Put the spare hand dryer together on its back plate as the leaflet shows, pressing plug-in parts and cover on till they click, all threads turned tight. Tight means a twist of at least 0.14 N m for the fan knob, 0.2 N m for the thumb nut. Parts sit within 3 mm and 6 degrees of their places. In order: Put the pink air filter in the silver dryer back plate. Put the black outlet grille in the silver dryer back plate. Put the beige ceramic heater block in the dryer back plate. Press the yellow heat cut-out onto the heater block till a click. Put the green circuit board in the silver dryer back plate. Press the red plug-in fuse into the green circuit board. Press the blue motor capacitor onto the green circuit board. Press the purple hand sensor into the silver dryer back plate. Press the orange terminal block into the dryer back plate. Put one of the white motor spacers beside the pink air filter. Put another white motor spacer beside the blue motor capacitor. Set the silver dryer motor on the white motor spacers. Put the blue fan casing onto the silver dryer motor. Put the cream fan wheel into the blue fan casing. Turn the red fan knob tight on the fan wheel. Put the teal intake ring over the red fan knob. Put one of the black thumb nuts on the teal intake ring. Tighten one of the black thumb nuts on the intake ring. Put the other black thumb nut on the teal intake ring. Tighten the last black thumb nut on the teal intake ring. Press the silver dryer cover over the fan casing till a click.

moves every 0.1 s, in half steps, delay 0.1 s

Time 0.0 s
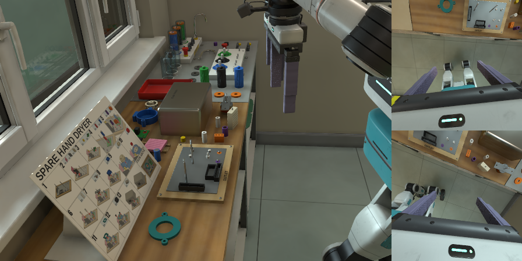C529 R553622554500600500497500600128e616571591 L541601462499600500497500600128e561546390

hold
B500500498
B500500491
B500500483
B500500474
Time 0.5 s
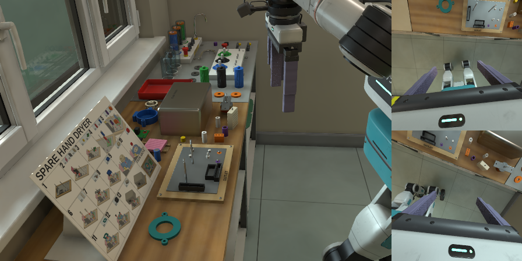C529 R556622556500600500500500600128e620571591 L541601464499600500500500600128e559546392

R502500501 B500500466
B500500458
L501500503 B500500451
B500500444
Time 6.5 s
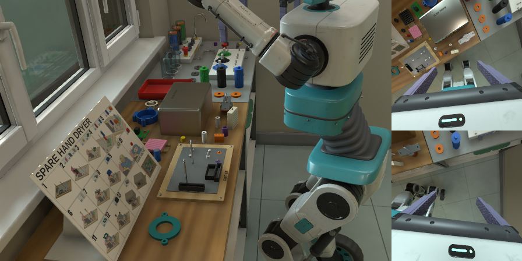C529 R579622658500600500549500587128e652570656 L521601585500600500549500587128e501546513

B500500582
B500500583
R498500499 B500500582
B500500580
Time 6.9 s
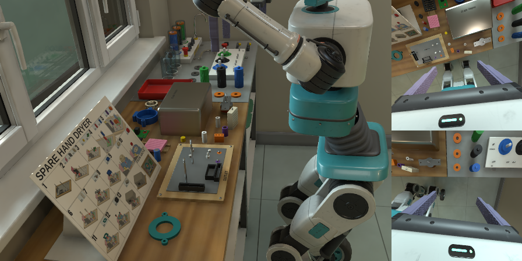C529 R547622649500600500525500597128e619570666 L510601564500600500525500597128e509546490

B500500578
B500500576
B500500573
B500500569
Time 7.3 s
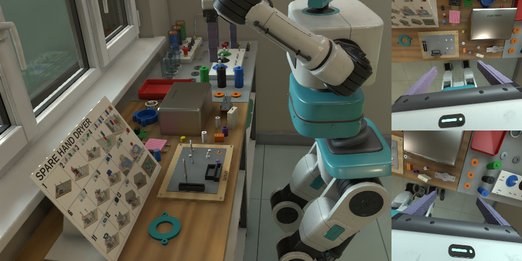C529 R522622634500600500502500600128e587570667 L505601542500600500502500600128e521546470

R502500501 B500500564
B500500559
B500500554
B500500548
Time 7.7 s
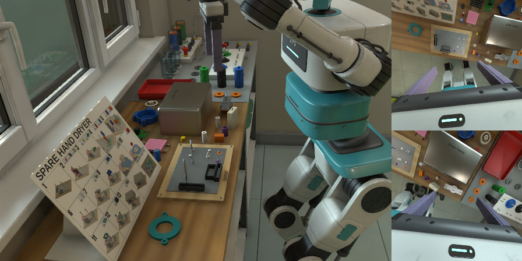C529 R504622618500600500484500599128e562571663 L505601525499600500484500599128e534546457

B500500541
B500500535
B500500529
L499500502 B500500521
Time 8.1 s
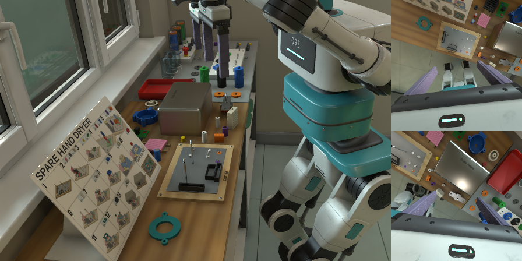C529 R495622607500600500473500596128e548571658 L506601515499600500473500596128e543546450

R501500503 B500500514
hold
hold
hold
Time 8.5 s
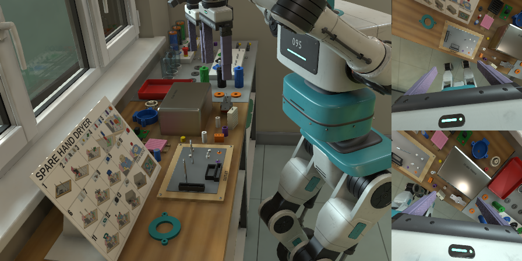C529 R493622605500600500470500595128e545571657 L506601513499600500470500595128e545546449

hold
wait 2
R497502501498502499500
R495504502494506499500
R492506503492512499500
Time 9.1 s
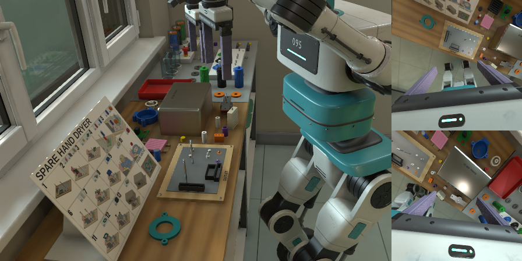C529 R493622605500600498472502596128e545574658 L506601513499600500470500595128e545546449

R488508503490514498500e501524507
R484510502486516498500e499532506
R480512500484518497500
R477518497483520495500
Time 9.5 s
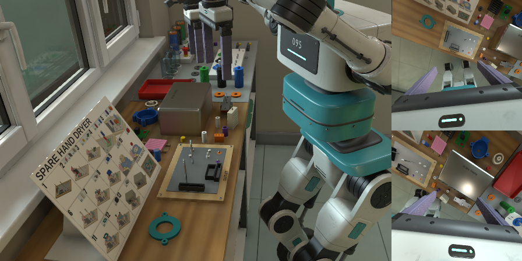C529 R490625605501599487484513598128e544581659 L506601513499600500470500595128e545546449

R475522491482522492500e482552501
R472522484480520491500
R470524474481518489500e467560490 Le499500502
R468526464481516488500e455560483
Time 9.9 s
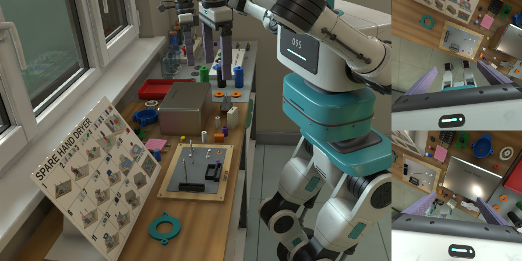C529 R484630602506596472501528596128e539593658 L506601513499600500470500595128e545546449

R464524454484514486500e447556472
R462522446487512485500e443544466
R462518438489508486500e439532460
R462512431495506487500e435520454
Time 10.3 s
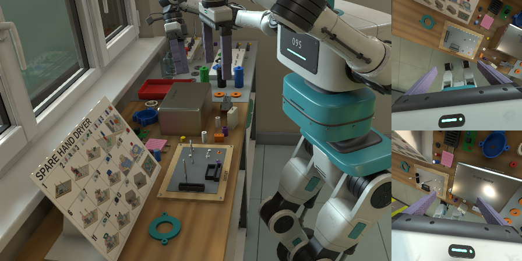C529 R475634590513591461513538592128e526603651 L506601513499600500470500595128e545546449

R462506427499504488500e430512445
R462500427504504491500e433500443
R463498429509504495500e436484442
R461496435515504500500e442474442
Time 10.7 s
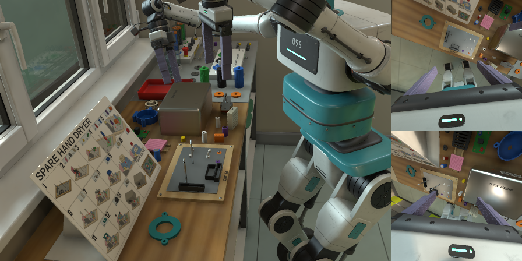C529 R468635576519591462518535592128e515604641 L506601513499600500470500595128e545546449

R459492443521504503500e445468437
R459488449524506506500e451460437
R460482456522506510500e461456444
R462478466521508511500e470452450 Le501502498
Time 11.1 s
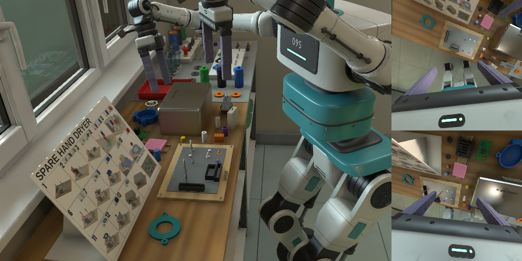C529 R458632563515596479521518596128e500595624 L506601513500600500470500595128e545546449

R466476474523508512500e477450453
R469474480520508513500e482456457
R474476484518508514500e488462467
R478478490514506513500e492468473
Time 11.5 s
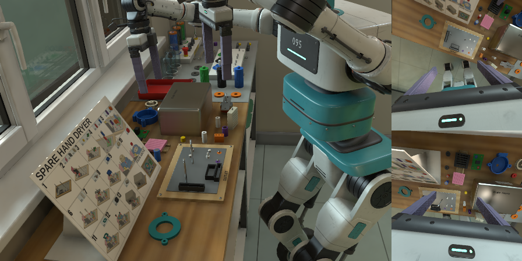C529 R451627558505600494527504596128e496585614 L506601513500600500470500595128e545546449

R481480494511504509500e496472479
R489486495507504505500
R495492498503502503500
hold
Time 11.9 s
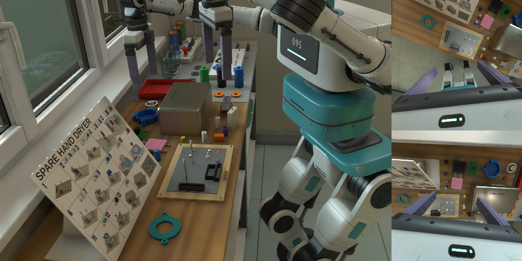C529 R449624557501600500529500596128e495581611 L506601513499600500470500596128e545546449

hold
R498502499500500500460
R498514499500500500460e504494506
R500530500500500500460e504496511
R502556501500500500468e503514514
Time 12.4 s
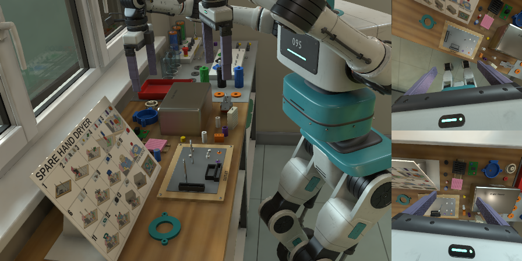C529 R448626557500600500529500596105e496580612 L506601513500600500470500595128e545546449

R500580500
R499594502
R500596500
R500598500
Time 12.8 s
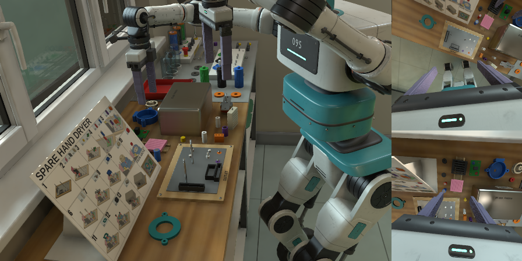C529 R448644557500600500529500596084e496588614 L506601513500600500470500595128e545546449

R500596500
R500586500
R500574500
R500564500
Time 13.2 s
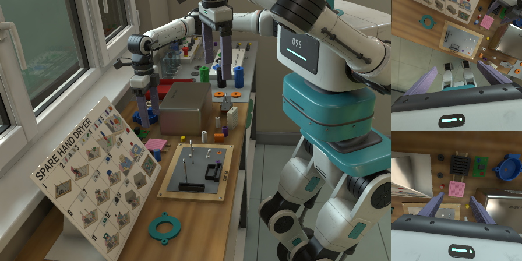C529 R448664557500600500529500596084e496596615 L506601513499600500470500595128e545546449

R500556500
R500550500
R500544500
R500534500
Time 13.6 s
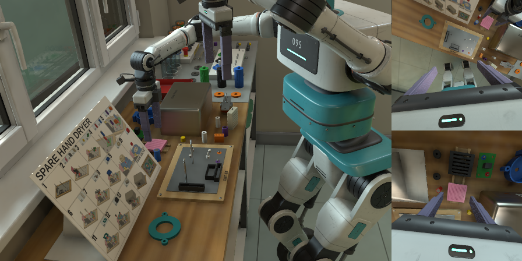C529 R449676557500600500529500596084e496601614 L506601513499600500470500595128e545546449

R500522500
hold
hold
hold
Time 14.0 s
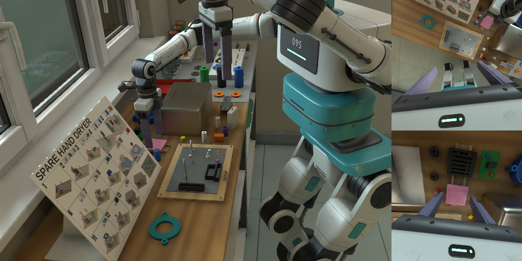C529 R449680557500600500529500596084e496602614 L506601513499600500470500595128e545546449

hold
R500506500
R500514500
R500522500
R498526499
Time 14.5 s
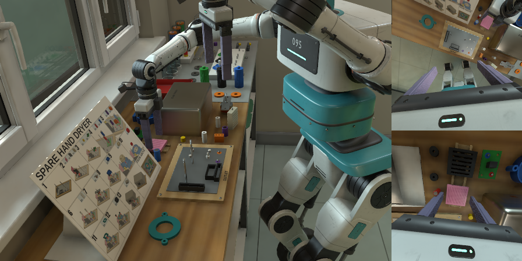C529 R448682557500600500529500596084e496604614 L506601513499600500470500595128e545546449

R498524499
R500516500
R500508500
hold
